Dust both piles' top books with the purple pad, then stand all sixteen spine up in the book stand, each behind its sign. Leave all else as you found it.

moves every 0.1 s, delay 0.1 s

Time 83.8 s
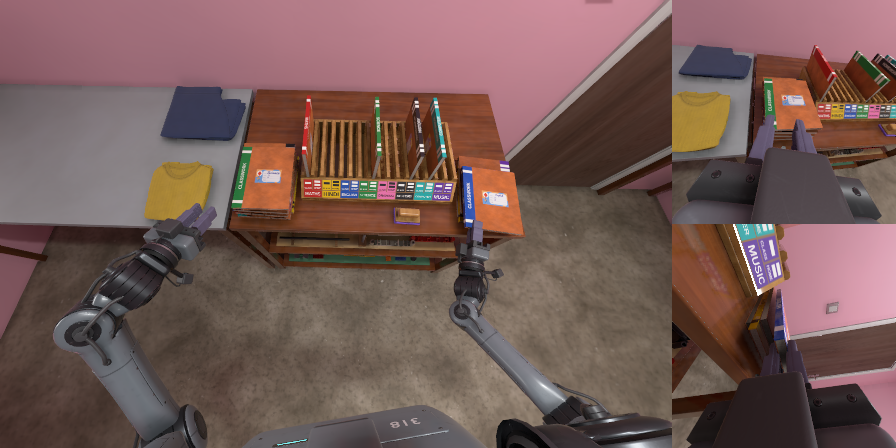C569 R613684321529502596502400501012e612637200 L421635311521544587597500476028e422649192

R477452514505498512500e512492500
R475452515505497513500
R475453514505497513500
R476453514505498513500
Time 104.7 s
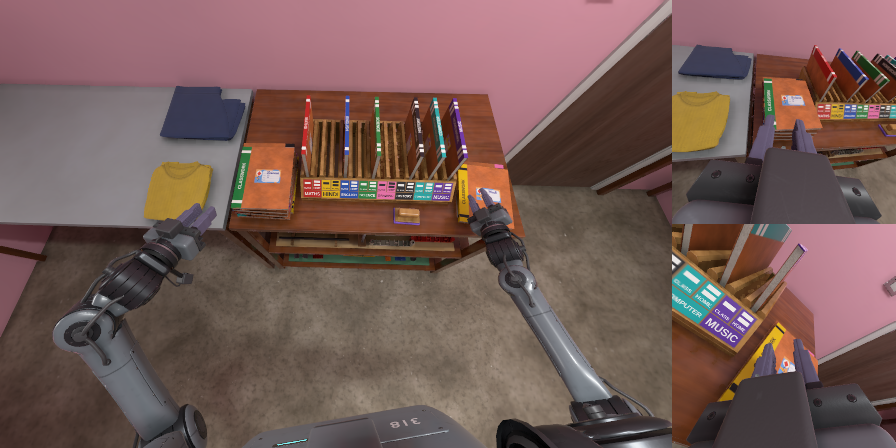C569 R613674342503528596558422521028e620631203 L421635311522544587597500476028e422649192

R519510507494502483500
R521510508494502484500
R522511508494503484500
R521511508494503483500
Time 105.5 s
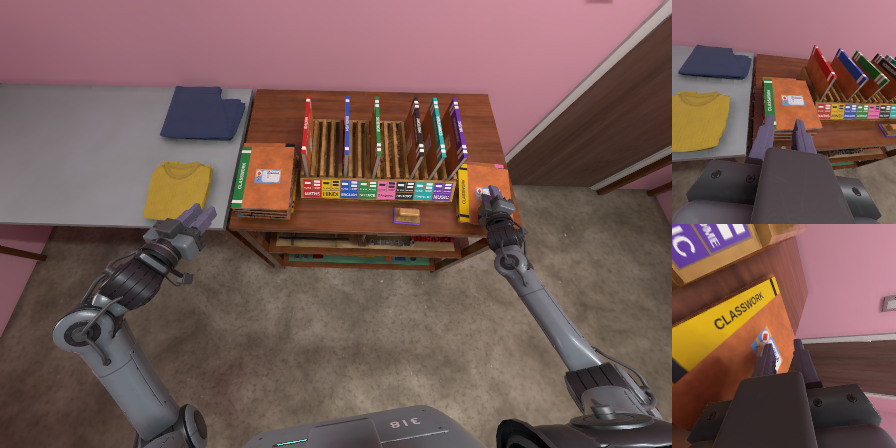C569 R630683350525537590516407534028e622630216 L421635311521544587597500476028e422649192

R502511505499500496500
R500507501
R500503500
hold
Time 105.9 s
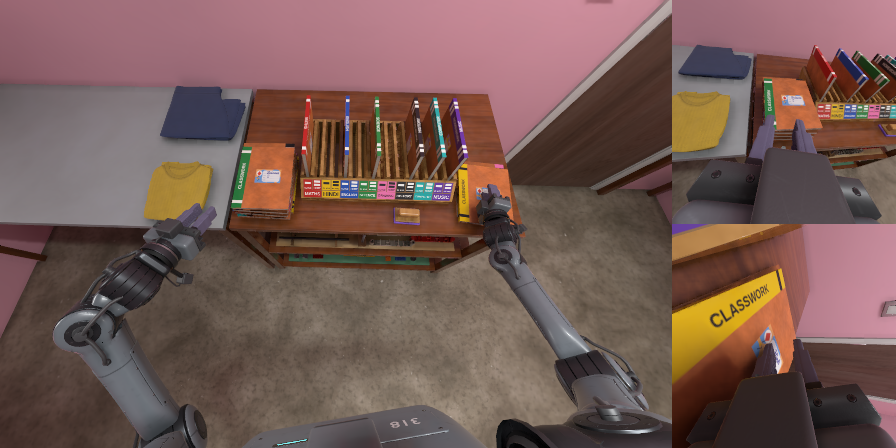C569 R632687352527536589510407535027e619632221 L421635311521544587597500476028e422649192

hold
R499503492
R497504483
R495504473
R494504467
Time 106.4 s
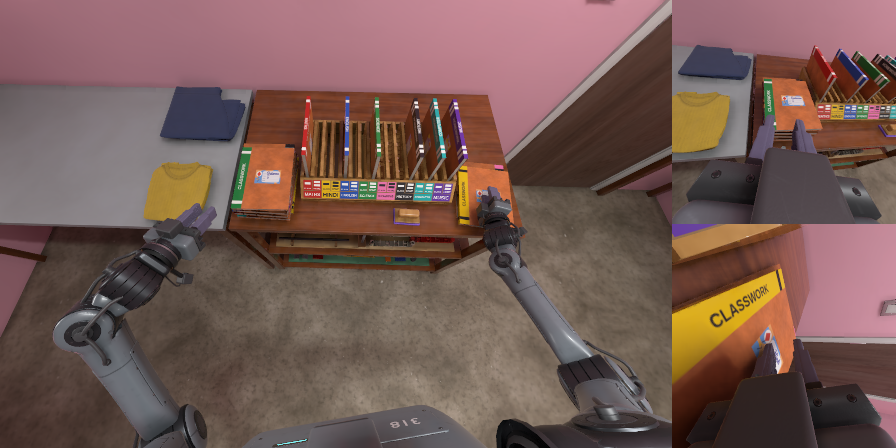C569 R632687350527536589510407535027e620631217 L421635311522543587597500476028e422649192

R494504468
R495502473
R496495481
R496488485
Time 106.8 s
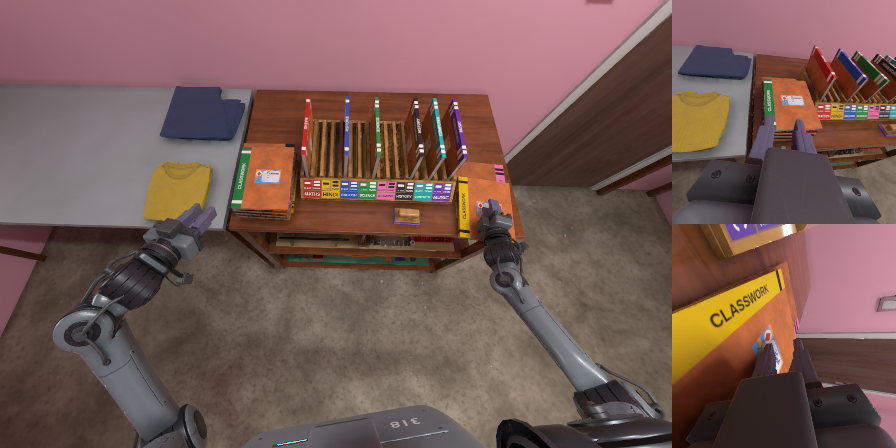C569 R630687338527536589510407534027e623629207 L421635311522544587597500476028e421649192

R490489477502500500500
R481496464503500499500
R475501456504500499500
R474502455504500499500
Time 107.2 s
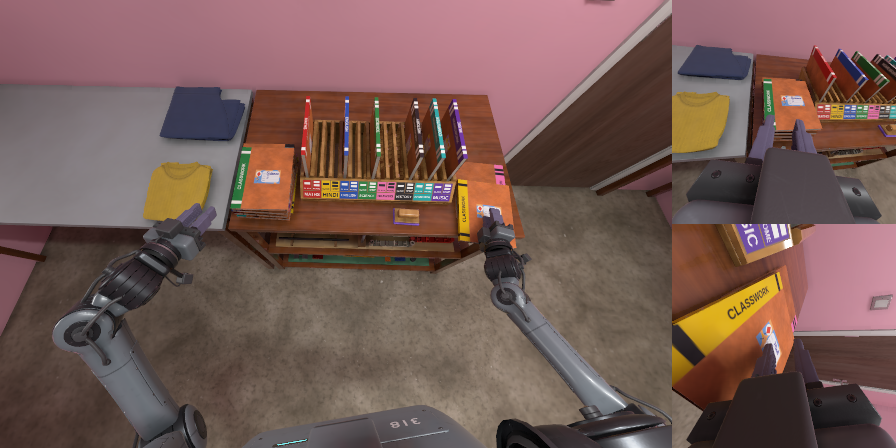C569 R626683329527535590510406533028e624626198 L421635311522543587597500476028e421649192

R476501457505500499500
R478502460506500499500
R482512470510500497500
R487520483515501495500
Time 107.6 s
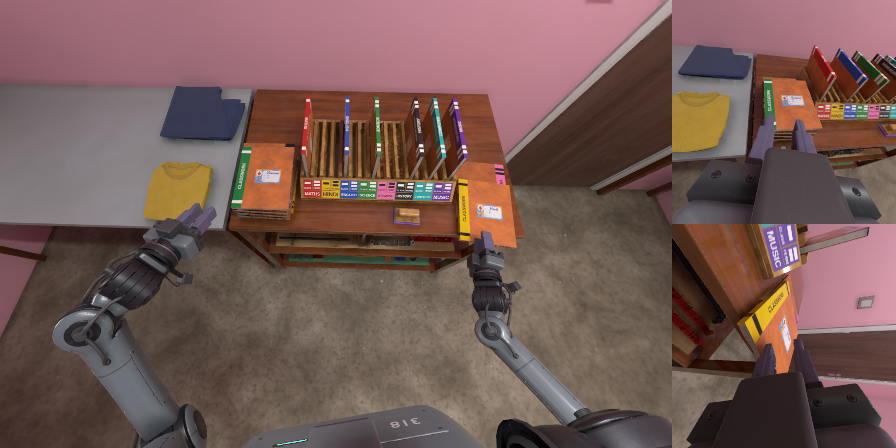C569 R615683309528529592509404528028e620625184 L421635311522544587597500476028e421649192

R492522496518501495500
R497520506517500495500
R502512517510499497500
R504503524
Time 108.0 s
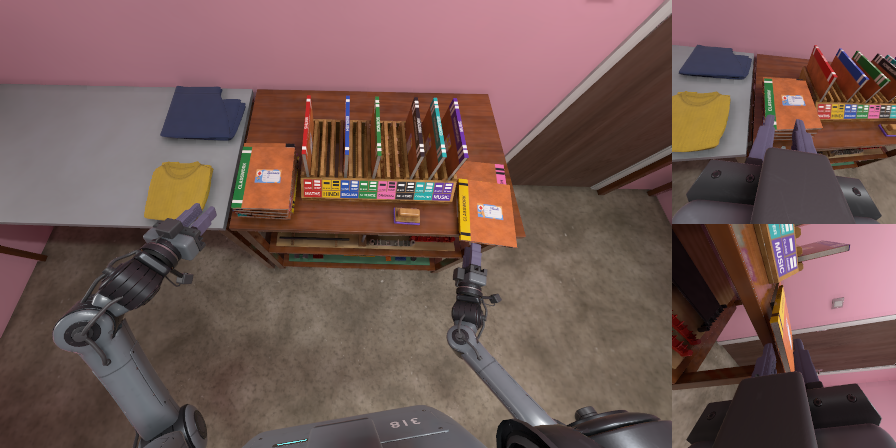C569 R611693304530503595501400503028e604637186 L421635311521544587597500476028e422649193

R504499521
R503500513
R501501506
R500501501
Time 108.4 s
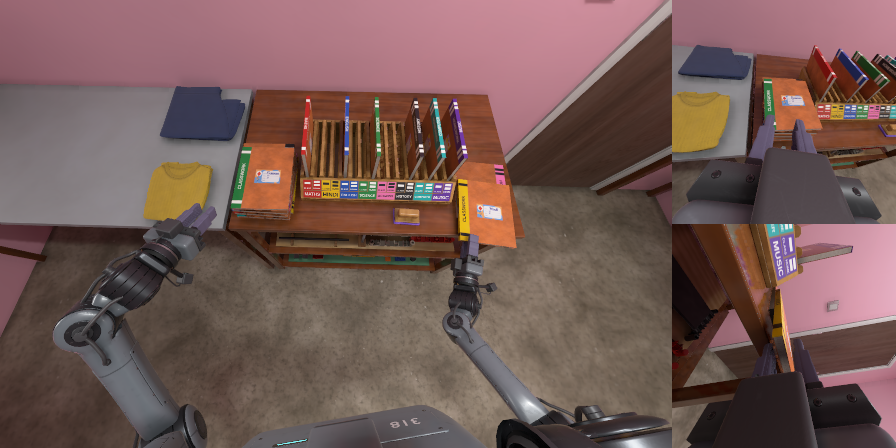C569 R612693312529500596500400500028e602641193 L421635311521544587597500476028e422649192

hold
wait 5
R499501500500500500472
hold
R500500500
